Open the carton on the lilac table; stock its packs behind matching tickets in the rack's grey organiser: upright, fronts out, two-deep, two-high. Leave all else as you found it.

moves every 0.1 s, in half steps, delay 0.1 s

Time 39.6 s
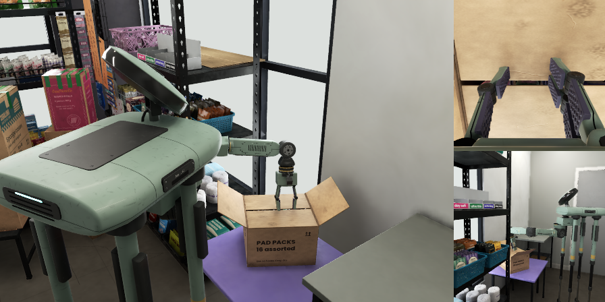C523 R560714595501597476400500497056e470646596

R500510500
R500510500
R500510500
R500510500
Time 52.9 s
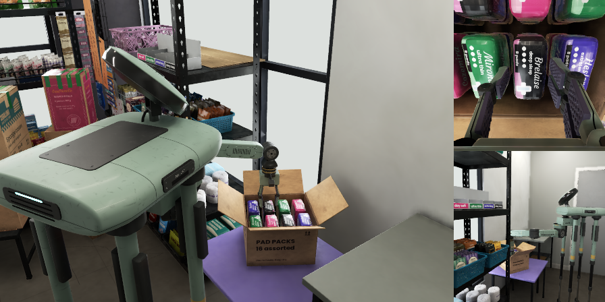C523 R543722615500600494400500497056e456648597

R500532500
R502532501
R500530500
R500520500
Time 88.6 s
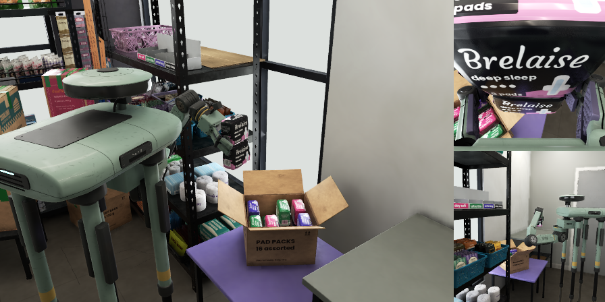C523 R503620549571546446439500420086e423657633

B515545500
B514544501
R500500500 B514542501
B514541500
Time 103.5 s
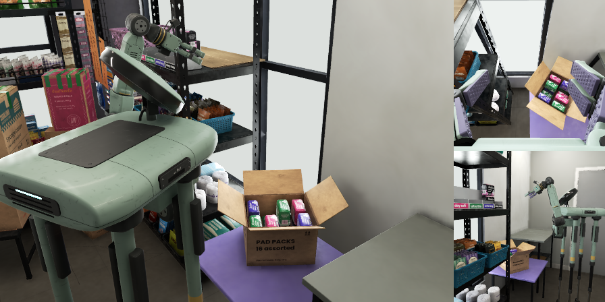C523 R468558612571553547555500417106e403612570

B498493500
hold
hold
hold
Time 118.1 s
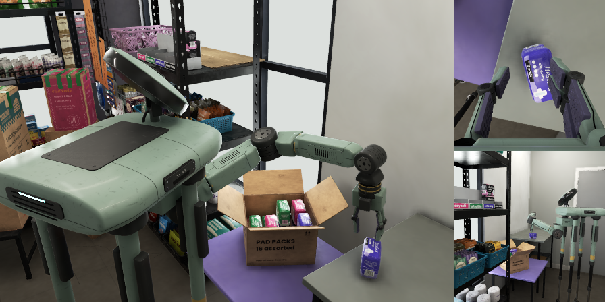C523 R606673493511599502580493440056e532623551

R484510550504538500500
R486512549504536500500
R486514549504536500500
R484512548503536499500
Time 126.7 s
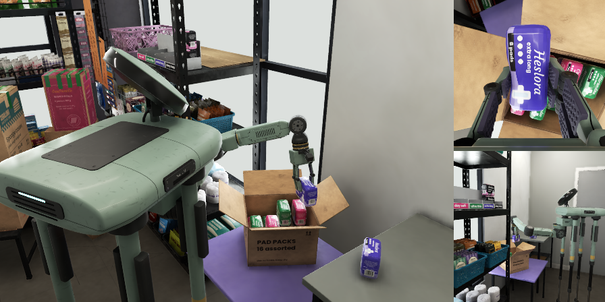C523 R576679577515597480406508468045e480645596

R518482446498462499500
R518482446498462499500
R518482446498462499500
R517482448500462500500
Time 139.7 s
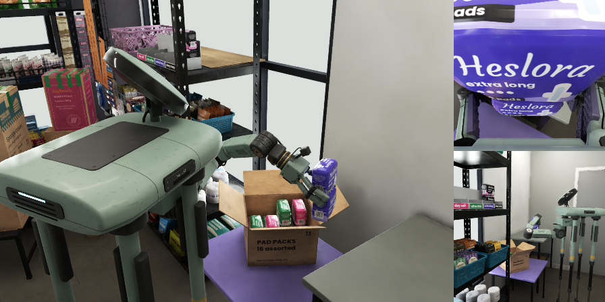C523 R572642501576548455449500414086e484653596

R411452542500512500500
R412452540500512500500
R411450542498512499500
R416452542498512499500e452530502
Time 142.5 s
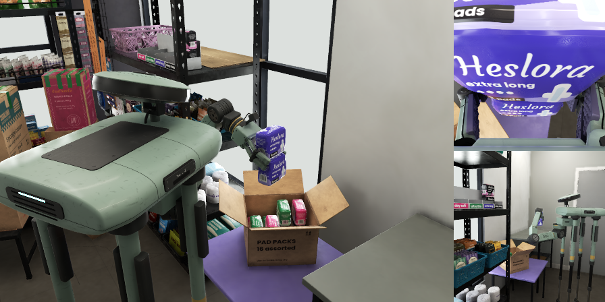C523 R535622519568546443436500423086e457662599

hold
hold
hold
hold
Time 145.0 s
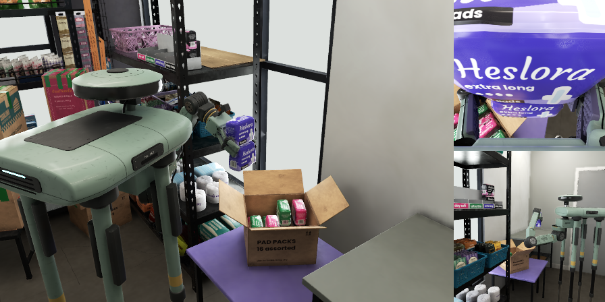C523 R511622546568546443436500423086e432662626

B517544500
B517544500
B517545500
B517545500
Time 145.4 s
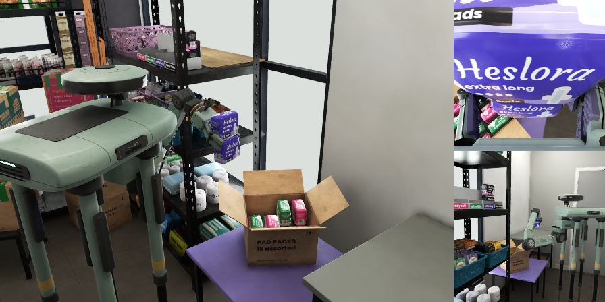C523 R498622561568546443436500423086e419662641

B518545500
B518545500
B517545500
B517544501
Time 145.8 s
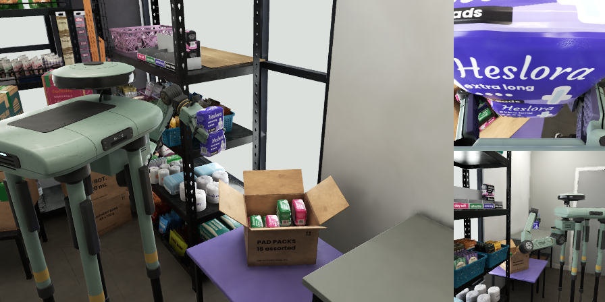C523 R484622577568546443436500423086e405662657

B516542501
B516541500
B516541500
B515538500
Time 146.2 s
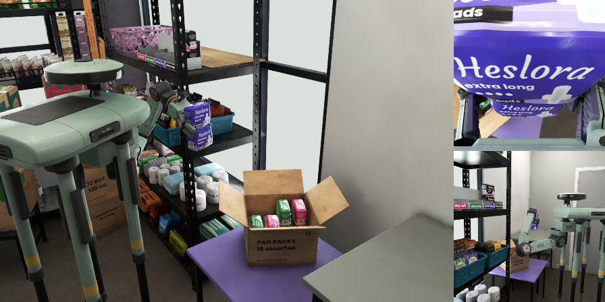C523 R471622591568546443436500423086e392662672

B514536500
B513533500
B512531500
B511529500
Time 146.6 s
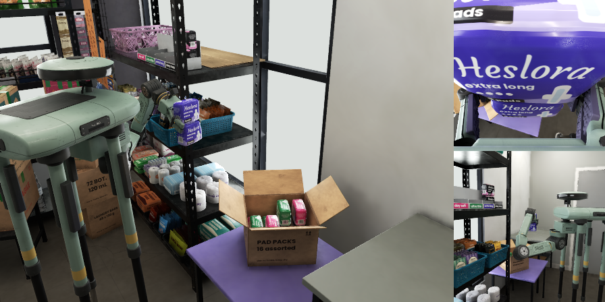C523 R460622604568546443436500423086e381662684

B509525500
B508522500
B507519500
B506516500
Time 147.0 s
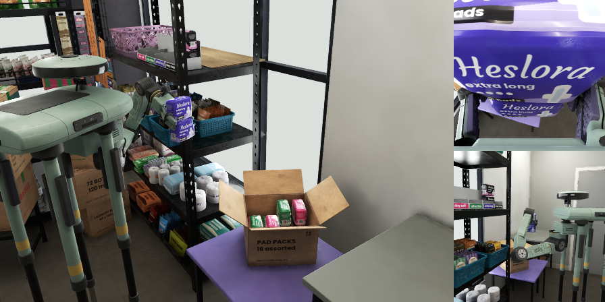C523 R451622613568546443436500423086e373662693

B505513500
B504509500
B502505500
hold
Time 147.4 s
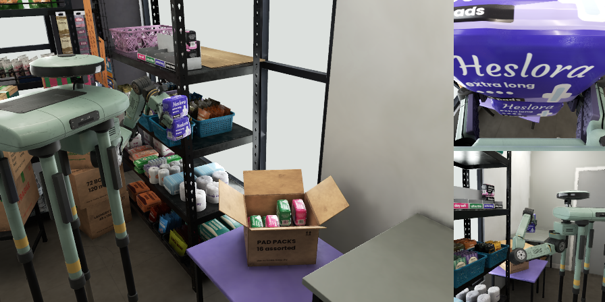C523 R447622618568546443436500423086e369662698

hold
hold
hold
hold
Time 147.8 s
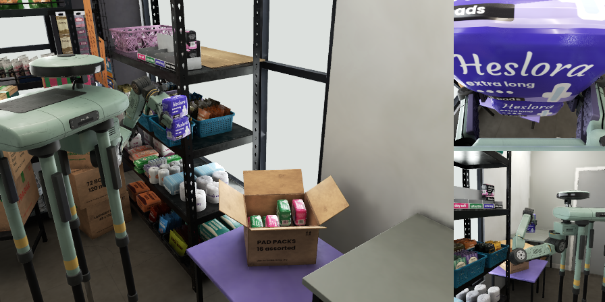C523 R447622618568546443436500423086e368662698

hold
hold
hold
hold
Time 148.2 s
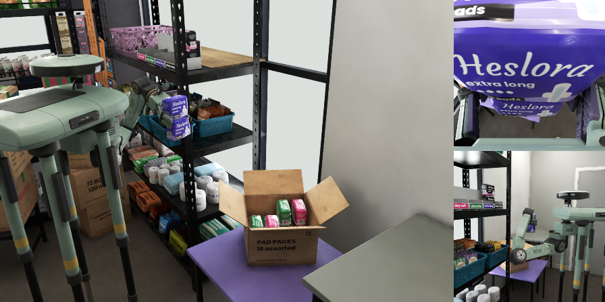C523 R447622618568546443436500423086e368662698

hold
hold
hold
hold
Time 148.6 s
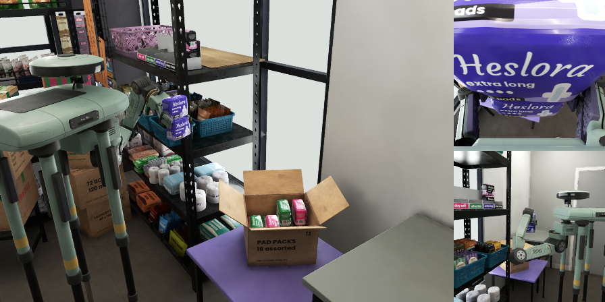C523 R447622618568546443436500423086e368662698

hold
hold
hold
R487484521500492500500
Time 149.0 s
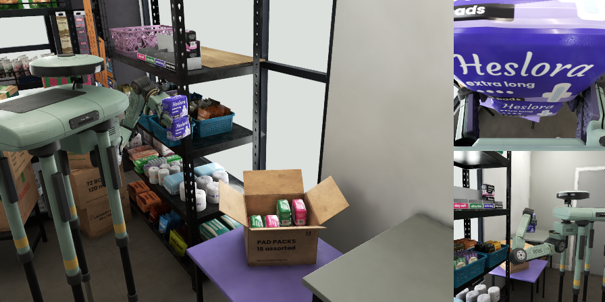C523 R447622618568546443436500423086e368662698

R474466541500482500500
R460450560500474500500
R457444568500472500500
R454438577500470500500
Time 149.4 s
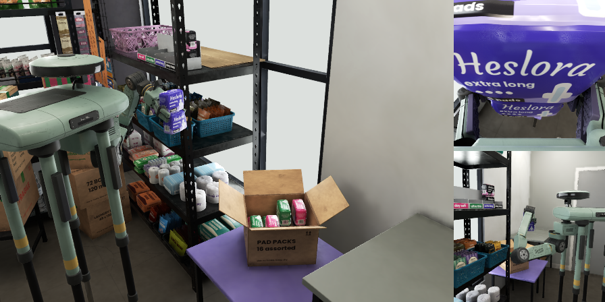C523 R442616625574546451445500417086e360658698

R452440576500468500500
R452440578500468500500
R452440578500468500500e447460481
R454442577500468500500
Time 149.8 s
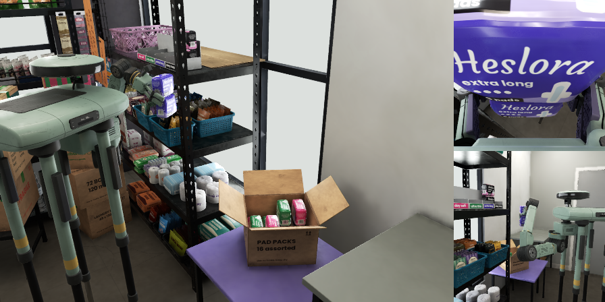C523 R431601644584546472468500405086e343649694

R454442577500468500500
R454440582500468500500
R457444579502470499500
R456446581502468499500
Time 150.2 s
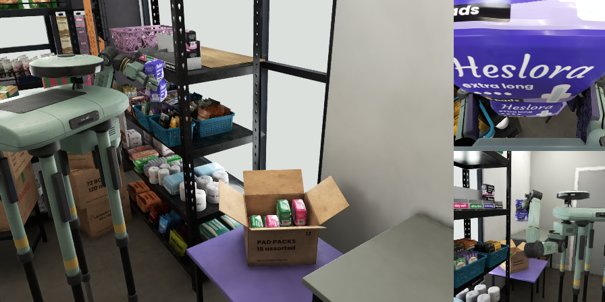C523 R422590659588546489488500401086e335643690

R456446581500468500500
R456444581500468500500
R455444584500468500500e476454473
R455446584500468500500e480454474
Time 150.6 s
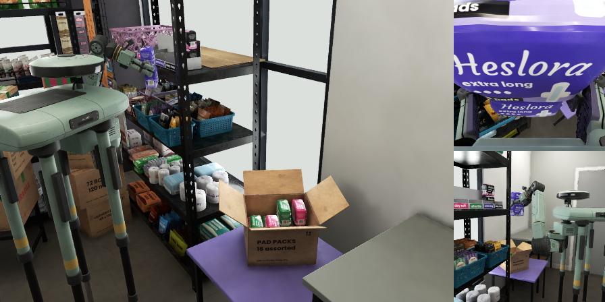C523 R411577678588546512514500401086e325632683

R456446583502468499500e482456473
R457448585502468499500e484456472
R456448587500466500500e488452470
R457450585500468500500e496452474
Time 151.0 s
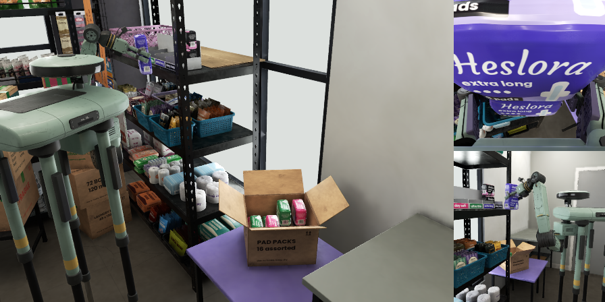C523 R403567694584546529533500406086e323625678

R463452578502470499500
R470462564503476501500
R476472547502482499500
R488486524502490499500
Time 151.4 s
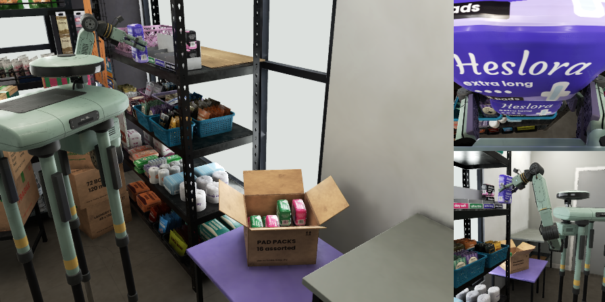C523 R393557712575547547553500415086e323614672

hold
R503498501
hold
hold
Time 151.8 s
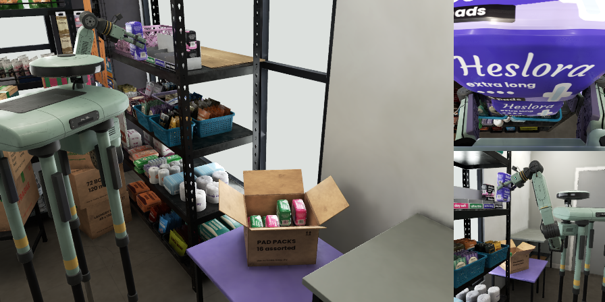C523 R393556714574546549555500417086e323613672

hold
hold
hold
hold
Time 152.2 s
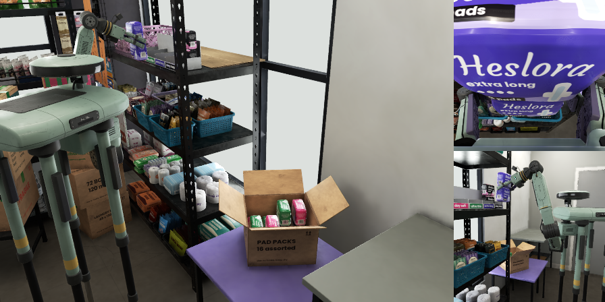C523 R393555714574546549555500417086e323613672

hold
hold
hold
hold
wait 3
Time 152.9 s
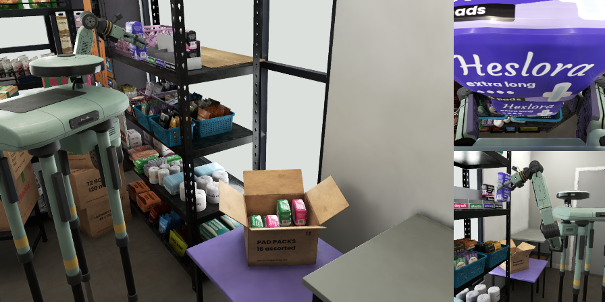C523 R393555714574546549555500417086e323613672

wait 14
R524500516
R551500535
R575502551
R585500558
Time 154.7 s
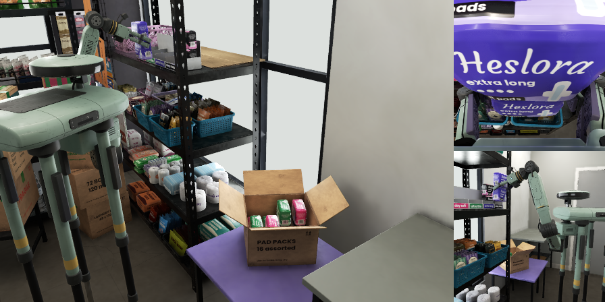C523 R400556718574546549555500417086e326612674

R592498561e565484527
R594500560e571484525
R589504558500498500500
R579506554501498502500
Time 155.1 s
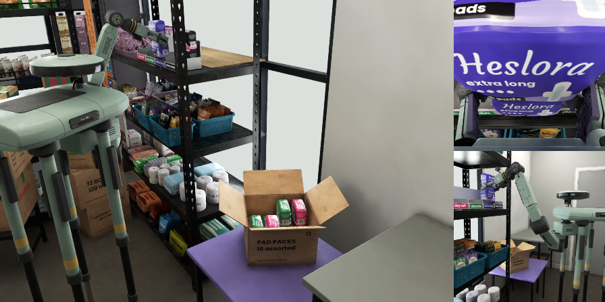C523 R419556731574547549555500417086e339609679

R561514542497500503500
R548524532496500506500
R536532524495500509500
R527534519495500509500
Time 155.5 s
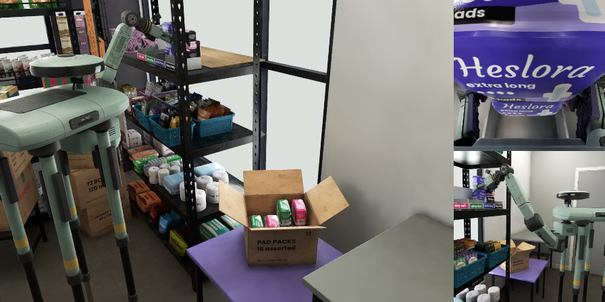C523 R432561740571552547555500417086e352606681

R517530510
R507526506
R501516502
hold
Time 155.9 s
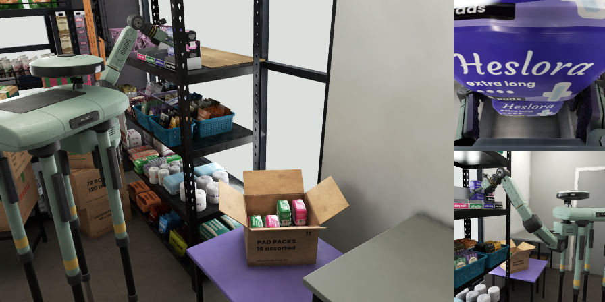C523 R435566742570554547555500417086e352608682

hold
hold
hold
hold
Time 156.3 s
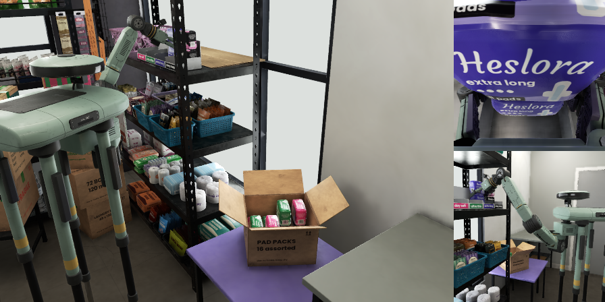C523 R435566742570554547555500417086e352608683

R500500500500500500520
hold
hold
hold
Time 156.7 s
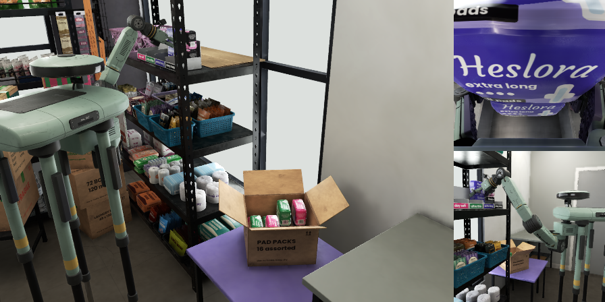C523 R435566742570554547555500417096e352608683

hold
hold
hold
hold
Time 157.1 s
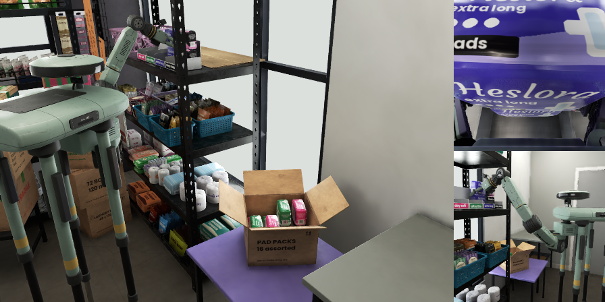C523 R435566742570554547555500417107e352608683

hold
hold
R497500497
R479498487
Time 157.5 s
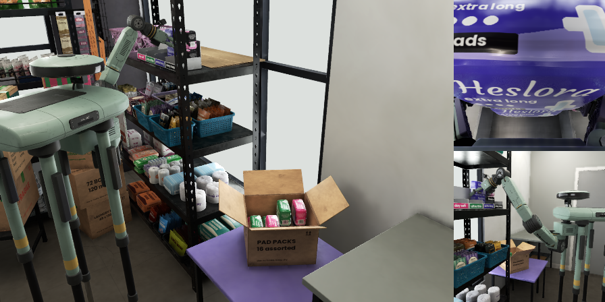C523 R435566742570554547555500417107e352608683

R462496477
R453496470
R449496467
R443492463e462508492
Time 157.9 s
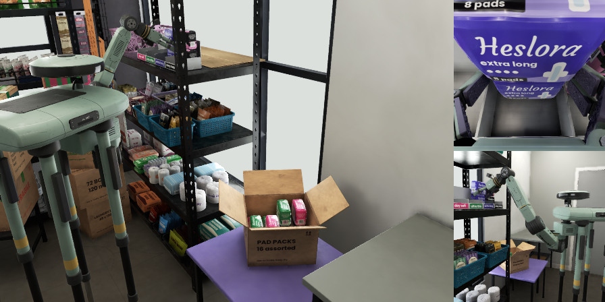C523 R427566737570554547556500417107e346609682

R434488456
R422486448
R413484443
R408482439
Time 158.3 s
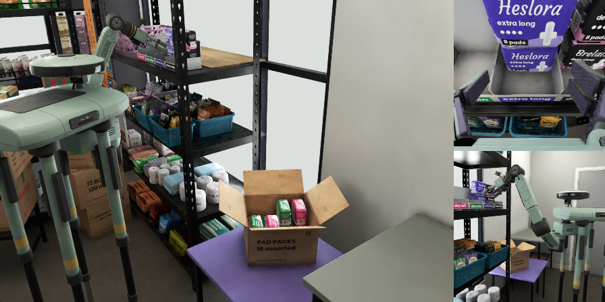C523 R409563725570554547556500417107e333611677

R409482436
R412484439499500503500e458500472
R416484444e462498470
R428486452e459494465
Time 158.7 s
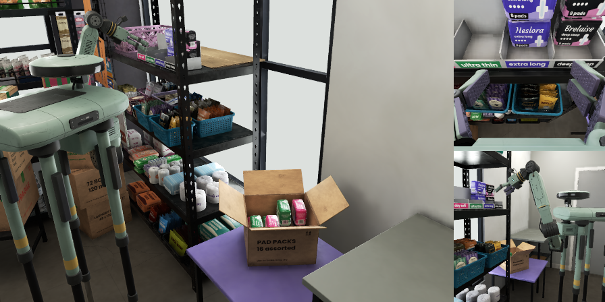C523 R390559712570554547556500417107e322612671

R447490466e462490460
R475496482e479492474
R493498494
hold
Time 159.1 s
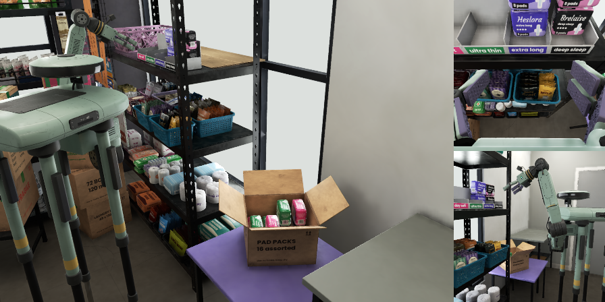C523 R383558707570554547556500417107e317611665

hold
E492508
E469532
E437565
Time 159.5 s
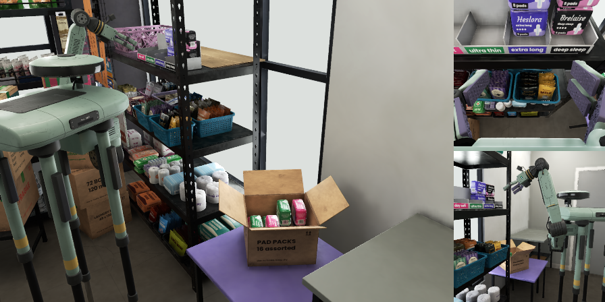C523 R383558707570555547556500417107e317610665

E406597
E387616
E384619
E399602
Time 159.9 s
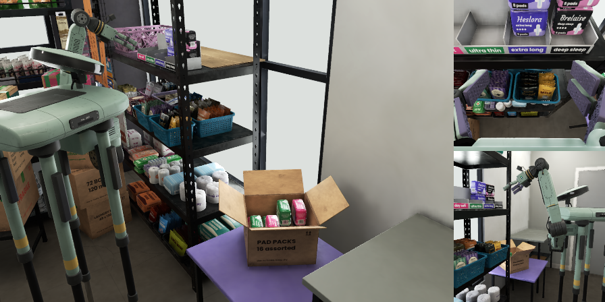C523 R383558707570555547556500417107e317610665

E432569
hold
hold
hold
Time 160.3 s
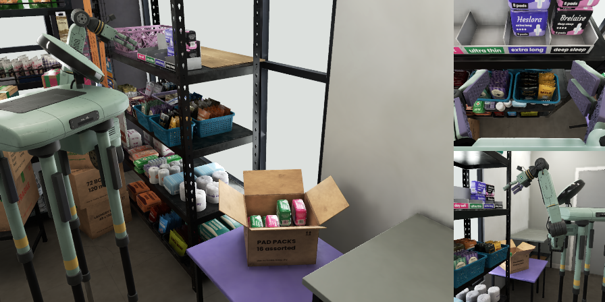C523 R383558707570555547556500417107e317610665

hold
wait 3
B499499500
B498496500
R500500500 B497492500
